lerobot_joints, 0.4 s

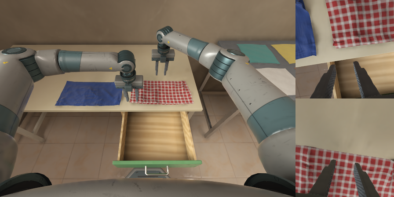R joints 74 11 -81 53 -106 85 -138, 760 -84 893, 0 0 -100, 0 -100 0, 44. L joints 78 28 -95 108 -104 83 -99, 540 89 906, 0 0 -100, -1 -100 0, 43. Torso joints 787. Base. Head 0 55. Camera 130 4 1501, 57 0 -82, 0 -100 0
{"right_j1.pos": 74.3, "right_j2.pos": 10.5, "right_j3.pos": -81.1, "right_j4.pos": 52.9, "right_j5.pos": -106.2, "right_j6.pos": 85.1, "right_j7.pos": -137.9, "right_grip.pos": 34, "left_j1.pos": 77.9, "left_j2.pos": 28.0, "left_j3.pos": -95.4, "left_j4.pos": 108.2, "left_j5.pos": -104.0, "left_j6.pos": 82.8, "left_j7.pos": -98.8, "left_grip.pos": 33, "t1.pos": 787.0, "forward.pos": 0.0, "left.pos": 0.0, "turn_left.pos": 0.0, "pan.pos": 0.1, "tilt.pos": 54.9}

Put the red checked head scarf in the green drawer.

{"right_j1.pos": 74.3, "right_j2.pos": 10.5, "right_j3.pos": -81.1, "right_j4.pos": 52.9, "right_j5.pos": -106.2, "right_j6.pos": 85.1, "right_j7.pos": -137.9, "right_grip.pos": 34, "left_j1.pos": 77.9, "left_j2.pos": 28.0, "left_j3.pos": -95.4, "left_j4.pos": 108.2, "left_j5.pos": -104.0, "left_j6.pos": 82.9, "left_j7.pos": -98.8, "left_grip.pos": 33, "t1.pos": 787.0, "forward.pos": 0.1, "left.pos": -1.1, "turn_left.pos": 0.0, "pan.pos": 0.2, "tilt.pos": 54.9}
